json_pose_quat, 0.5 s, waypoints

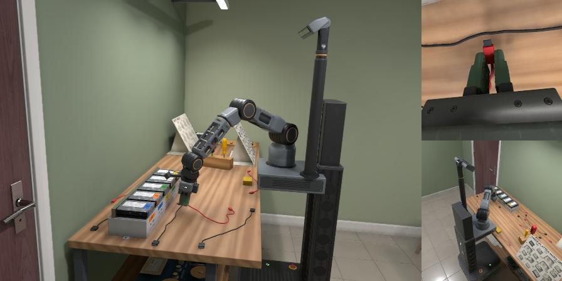R 496 374 48, 17 1 -98, -2 -100 -1, 12. Base. Camera 216 1671 598, 13 -97 -20, -99 -14 3
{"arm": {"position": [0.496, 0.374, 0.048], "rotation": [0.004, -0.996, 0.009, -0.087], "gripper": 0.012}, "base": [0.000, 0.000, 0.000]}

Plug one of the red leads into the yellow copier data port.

{"arm": {"position": [0.524, 0.370, 0.049], "rotation": [-0.003, -0.996, 0.000, -0.088], "gripper": 0.001}}
